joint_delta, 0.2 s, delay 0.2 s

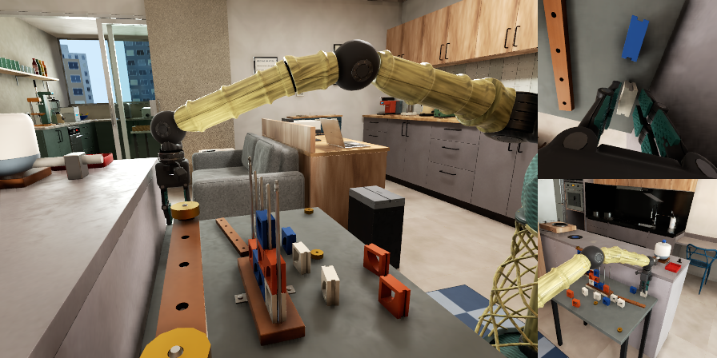R joints 111 20 -27 42 19 -69 76, 920 -668 67, 0 0 -100, 94 -35 0, 32. Torso joints 497. Base. Camera 1145 106 350, -55 -80 -24, -82 57 -3

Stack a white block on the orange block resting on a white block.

R488502504498502509500481 B500500500
